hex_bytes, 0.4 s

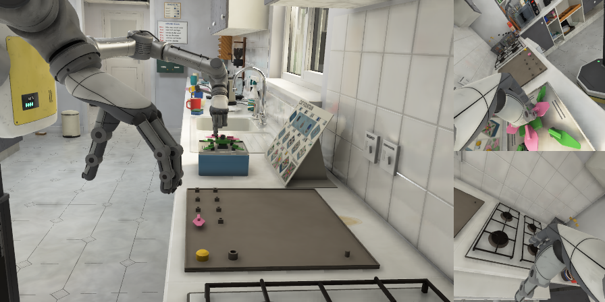R -126 176 529, 0 100 0, 97 0 -25, 104, tips 9 -10 133, 25 112 135, 6 113 135, -11 113 131. L -31 331 1537, 1 100 -2, -12 2 99, 0, tips 17 -40 134, 17 -58 136, 7 -49 68, -11 -47 60. Base. Camera 479, 1 25 97, 100 -3 0

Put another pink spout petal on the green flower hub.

8008008008008008000008008008008008008008008008008008008007F97FF8147F583A7FFFFF800800800800800800800800800800800800800800800
